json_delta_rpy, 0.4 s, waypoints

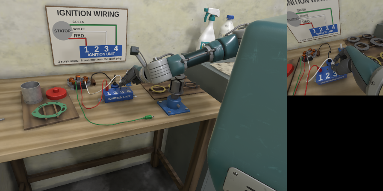R 599 -239 68, 63 33 -70, 55 -83 11, 1, tips 15 36 124, 16 58 125, 7 45 63, -10 43 56, -22 42 51. Base. Camera 59 288 427, 55 -68 -48, -75 -65 8

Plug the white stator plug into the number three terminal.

{"arm": {"position": {"x": -0.5, "y": 0.7, "z": -4.0}, "rotation": {"roll": -0.3, "pitch": -0.2, "yaw": -0.1}, "grip": 0.00, "thumb": {"thumb_x": 2.4, "thumb_y": 11.6, "thumb_z": -3.5}, "index": {"index_x": 1.1, "index_y": -10.7, "index_z": -3.4}, "middle": {"middle_x": -0.1, "middle_y": -0.8, "middle_z": 0.5}, "ring": {"ring_x": -0.1, "ring_y": 0.3, "ring_z": -0.2}, "little": {"little_x": 0.7, "little_y": -0.7, "little_z": 0.2}}, "base": {"forward": -0.8, "left": 0.4, "turn_left": 0.0}}
